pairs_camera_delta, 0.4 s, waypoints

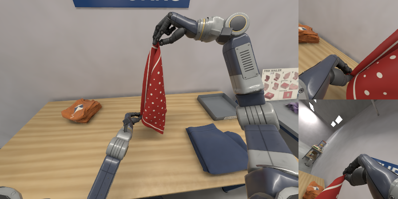R 25 -212 363, -77 36 52, -60 -69 -42, 0, tips 16 39 125, 23 46 124, 6 48 126, -10 43 56, -22 42 51. L -49 94 588, 69 -12 71, 67 48 -57, 0, tips 14 -40 125, 24 -48 125, 6 -48 126, -10 -41 58, -21 -40 53. Base. Head 0 40. Camera 1464, 0 -76 -65

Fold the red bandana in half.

R: position x=-1 y=+0 z=+0 grip=+1 thumb thumb_x=+5 thumb_y=+42 thumb_z=-24 index index_x=-7 index_y=-18 index_z=-10 middle middle_x=-3 middle_y=-21 middle_z=-15 ring ring_x=+0 ring_y=+0 ring_z=+0 little little_x=+0 little_y=+0 little_z=+0 | L: position x=+0 y=+0 z=+0 rotation rx=-0.1 ry=+0.3 rz=+0.4 thumb thumb_x=+7 thumb_y=-41 thumb_z=-24 index index_x=-8 index_y=+20 index_z=-11 middle middle_x=-3 middle_y=+20 middle_z=-13 ring ring_x=-1 ring_y=-2 ring_z=-2 little little_x=+0 little_y=-1 little_z=-2 | base forward=+0 left=+0 turn_left=+0.0 | head pan=+0.0 tilt=+0.4
